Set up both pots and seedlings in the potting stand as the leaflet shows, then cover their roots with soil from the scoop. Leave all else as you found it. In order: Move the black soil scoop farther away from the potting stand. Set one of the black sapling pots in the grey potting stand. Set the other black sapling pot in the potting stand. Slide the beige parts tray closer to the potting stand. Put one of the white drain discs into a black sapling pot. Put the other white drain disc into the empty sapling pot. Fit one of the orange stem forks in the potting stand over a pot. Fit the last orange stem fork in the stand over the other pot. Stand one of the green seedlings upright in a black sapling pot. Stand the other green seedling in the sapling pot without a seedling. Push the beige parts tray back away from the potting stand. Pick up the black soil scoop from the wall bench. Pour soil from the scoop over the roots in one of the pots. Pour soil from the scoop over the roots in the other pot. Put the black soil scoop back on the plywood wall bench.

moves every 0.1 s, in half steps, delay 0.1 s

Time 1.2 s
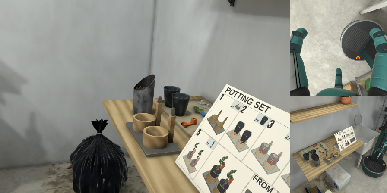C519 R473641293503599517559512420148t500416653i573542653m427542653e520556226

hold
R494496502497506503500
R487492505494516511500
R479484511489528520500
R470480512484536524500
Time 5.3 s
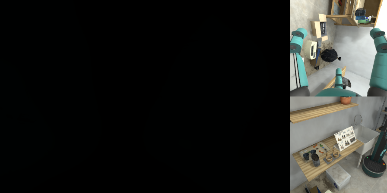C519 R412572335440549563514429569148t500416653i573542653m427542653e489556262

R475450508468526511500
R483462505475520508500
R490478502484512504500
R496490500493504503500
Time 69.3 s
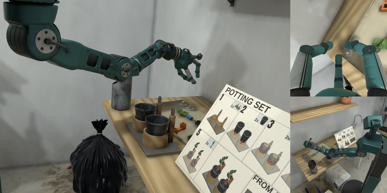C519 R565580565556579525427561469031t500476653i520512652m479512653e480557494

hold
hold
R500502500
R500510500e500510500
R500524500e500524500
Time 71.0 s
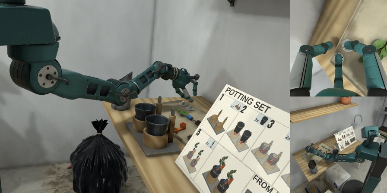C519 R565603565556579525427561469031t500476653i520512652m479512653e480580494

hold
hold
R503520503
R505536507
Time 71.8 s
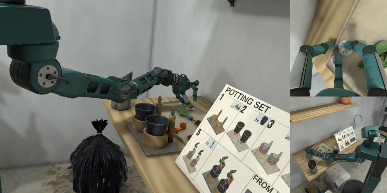C519 R567611566556579524427561469031t500476653i520512652m479512653e480578495

R503518501
hold
hold
Rt500504500i498499500m502499500
Rt500509500i493496500m507496500
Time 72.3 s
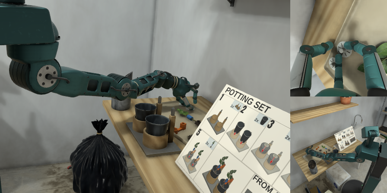C519 R567614566557579524427562469030t500476653i520512652m480512652e481575495

Rt500502499i499499499m502499499
Rt500505498i494496498m507496498
Rt500509496i489494495m511494495
Rt500512495i487492494m514492493
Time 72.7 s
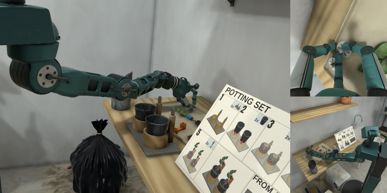C519 R567614566556579524427561469019t500482652i516509651m485509651e481576495

Rm511494495
Rt500503499
hold
Rm510494494
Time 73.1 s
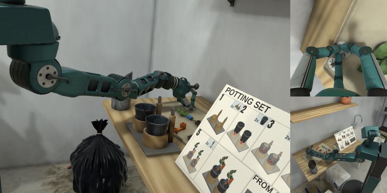C519 R567614566556579524427561469007t500492648i512507650m489506651e481576495

hold
Ri490494495
hold
R502496499
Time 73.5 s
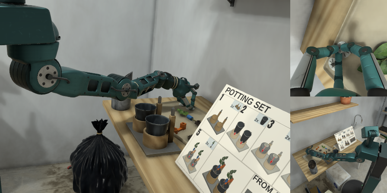C519 R567614566556579524427561469007t500491649i512507650m489506651e481576495

R502476499
R502452495497502499500m510495494
R502446478496510500500
R502448456492518501500
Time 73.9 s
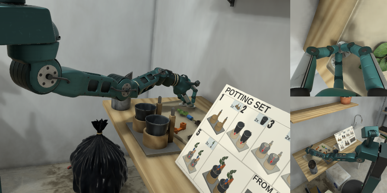C519 R568609566557579523427561469007t500491649i512507651m489506651e481576495

R500458431486528502500
R496464411484536502500m510495494
R487468404484538504500m510495494
R478464405486538503500m510495494
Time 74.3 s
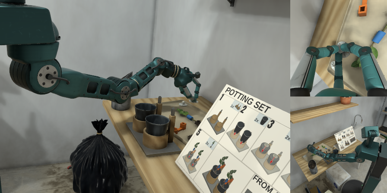C519 R567600552559581506422558479007t500491649i512507651m489506650e480579494

R468462407488536503500m510495494
R463458409490534502500m510495494
R462458412492534501500m510495494
R460458413496534500500m510495494
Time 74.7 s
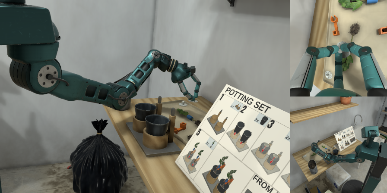C519 R561591531556582485417556495007t500492649i512507651m489506650e478584493

R457460412497532499500m510495494
R456460412498532496500m510495495
R455464410500532496500i489495494m510495495
R453466411501530493500i489495494m510496495
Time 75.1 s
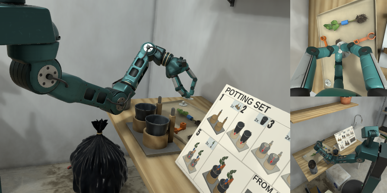C519 R551583512552581472419557514007t500492649i512507651m489506650e477589491

R452472409503530492500i489495494m510495494
R448476411503530492500i489495494m510495494
R446482410503532492500i489495494m511495494
R442486411505530491500i489495494m510496494
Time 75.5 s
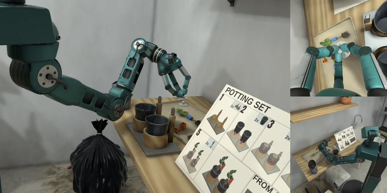C519 R541576493549579464427560532007t500492649i512507651m489506650e475594489

R438492413505530491500i489495494m510496494
R437498415506530493500i489495494m510496494
R445512429507526495500i489495494m510496495
R456526445505520496500i489495494m510496495
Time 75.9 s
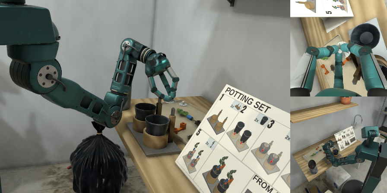C519 R527575474546578458439562549007t500492649i512507650m489506650e473600486

R472538468502514499500i489495494m510496495
R488542487i489495494m511496495
R499528498i489495494m511496495
Ri489495494m511496494
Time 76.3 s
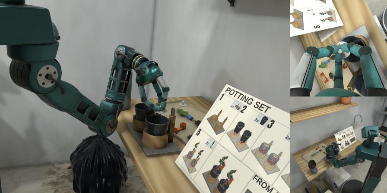C519 R521582467543579456445561557007t500492649i512507650m489507650e469607481

Ri489495494m511496494
Ri489495494m511496494
R500502500i489495494m510496495
R498512501i489495494m511496495
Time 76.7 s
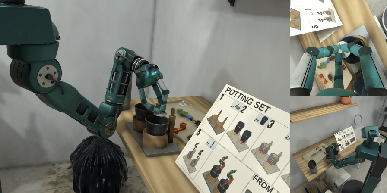C519 R521583467542579456445561557007t500492649i512507650m489506650e469608480

R497524499502500499500i489495494m511496495
R497528499i489495494m511496494
R499528498i489495494m511496494
R500526500i489495494m511496494
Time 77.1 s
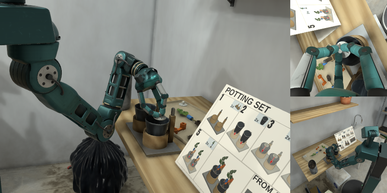C519 R520587467543579456445561557007t500492649i512507650m489506651e467611478

R500524500i489495494m511496495
R500516500i489495494m511496495
Ri489495494m511496495
Ri489495494m511496494
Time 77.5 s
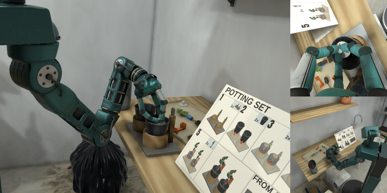C519 R520592467543579456445561557007t500491649i512507650m489506651e465614475

Ri489495494m511496494
Rt500501500i491496496m508497496
Rt500501500i497499499m503499499
Rt500499500i501500500m499500500
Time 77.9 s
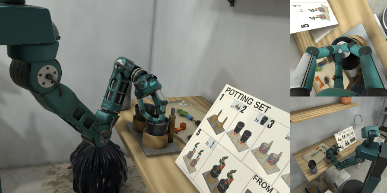C519 R520592467543579456445561557007t500491649i512507651m489506651e465614475

Rt500498500m499501500
Rt500497500i501501500m499501500
Rt500498500
hold
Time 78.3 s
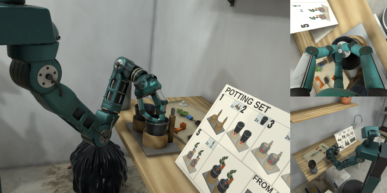C519 R520592467543579456445561557011t500490649i514508651m487508651e465614475

Ri501500499
hold
hold
Rm499500499
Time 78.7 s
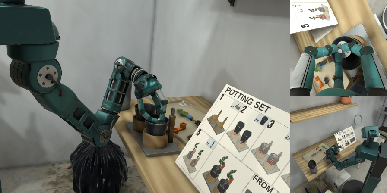C519 R520592467543579456445561557012t500489649i514508650m487508651e465614475

hold
hold
hold
hold
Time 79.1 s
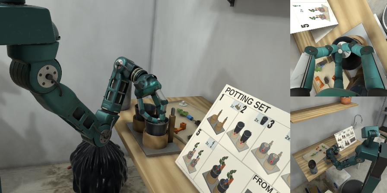C519 R520592467543579456445561557012t500489649i514508650m487508650e465614475

hold
Ri501501501m499500501
hold
hold
hold
